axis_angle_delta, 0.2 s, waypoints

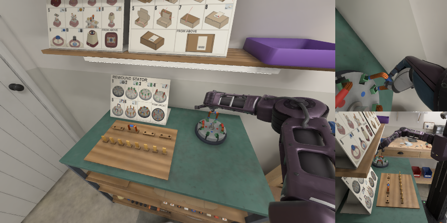R 622 -359 984, -2 -37 -93, 90 -40 15, 3, tips 13 28 104, 13 48 105, 5 38 53, -9 36 47, -18 35 43. Base. Head -7 39. Camera 136 -14 1418, 77 -10 -64, -13 -99 0

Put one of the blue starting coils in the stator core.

position: 0.0 -0.1 -0.4; rotation: -0.39 -0.22 -0.89 1.2; gripper: 0.0; thumb: 0.1 0.8 -0.3; index: 0.2 -0.8 -0.4; middle: 0.0 -0.1 0.0; ring: 0.0 0.0 0.0; little: 0.0 -0.1 0.1
base: 0.0 0.0 0.0
head: 0.2 0.1
